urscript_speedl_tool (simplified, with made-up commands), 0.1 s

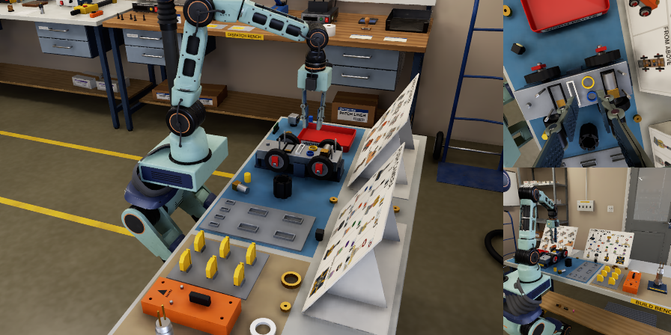R 181 664 1390, -1 100 0, 93 1 -37, 33. Base. Camera 848, -1 51 86, 100 3 0

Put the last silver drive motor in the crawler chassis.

speedl(in_tool([0.000, 0.000, 0.000, 0.00, 0.00, 0.00]), a=5)
rq_move(195)
set_base([-0.267, 0.064, -0.01])
